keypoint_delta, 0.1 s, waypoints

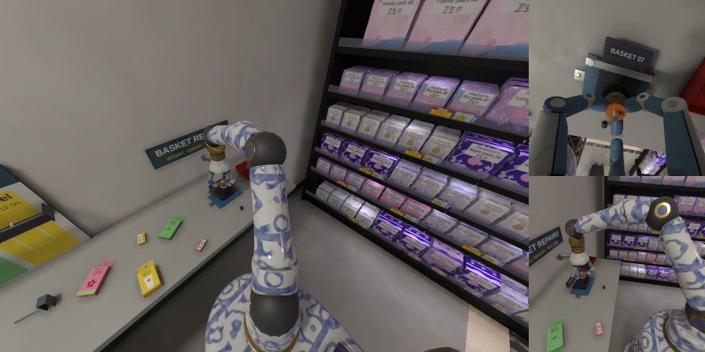R -189 569 593, 0 100 0, 85 0 53, 21, tips 0 -20 132, 15 9 132, -15 9 132. Base. Camera 651, 0 66 75, 100 0 0

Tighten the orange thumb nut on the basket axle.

R500500500509500515490500486t500509495i489493493m511493492 B500500500
